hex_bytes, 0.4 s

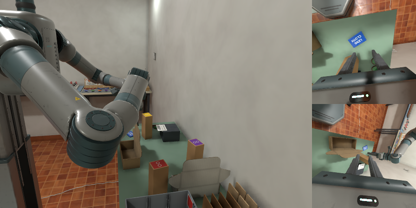R -108 318 864, -19 71 68, -19 -70 68, 36. L -121 540 1218, 14 99 3, -21 0 98, 63. Base. Camera 619, 1 31 95, 100 -3 0

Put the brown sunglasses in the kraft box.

8038047F87FD8057FBB8C48BA478E38109358296DF800800800
